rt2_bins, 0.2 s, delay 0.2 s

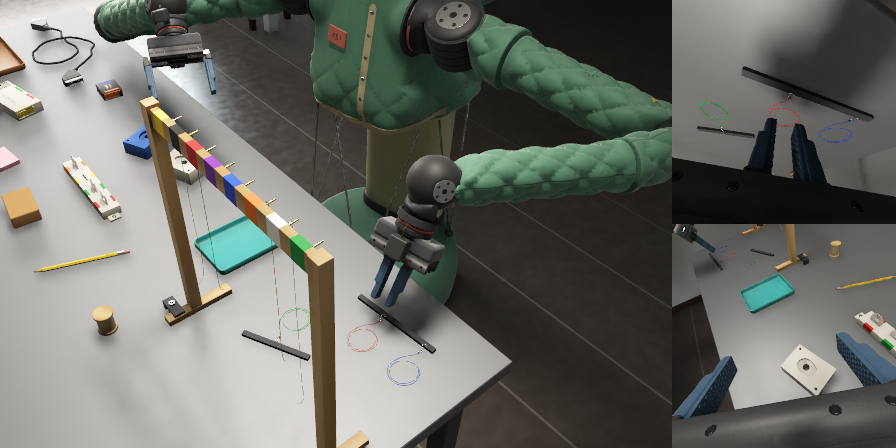R 586 -102 956, 45 68 -58, 85 -53 4, 110. L 690 508 841, 52 -4 -86, -2 100 -6, 18. Camera 1305 927 1658, -57 -48 -66, -64 77 -1

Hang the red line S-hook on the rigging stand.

0 128 128 128 128 128 128 0 129 128 124 130 127 125 213
